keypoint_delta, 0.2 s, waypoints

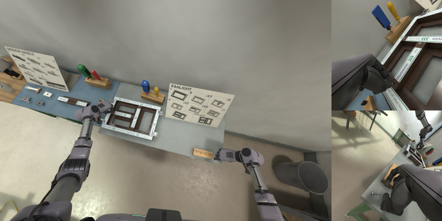R 376 905 0, 0 100 1, -99 0 11, 8, tips 15 30 108, 22 62 110, 5 43 74, -11 40 66, -27 38 59. L -415 859 330, -6 99 8, -56 4 -83, 0, tips 15 -40 124, 21 -52 125, 5 -53 125, -12 -41 61, -27 -39 55. Base. Camera 945, 0 93 36, 100 0 0

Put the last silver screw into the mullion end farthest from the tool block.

R498510495506499509497499510t500500500i500500500m500500500r500500500l500500500 L500505498502500501502499501t500498499i500502499m500501499r500501501l500501501 B500501500
